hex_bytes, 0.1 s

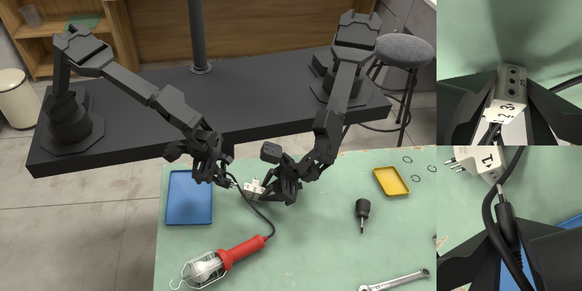R -20 693 538, 29 96 -5, -21 1 -98, 13. L 86 738 521, -67 74 2, -15 -11 -98, 24. Camera 760, -3 72 69, 100 4 0

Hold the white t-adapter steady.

8337EB7B67DD7F67E4F46800800800800800800B2A
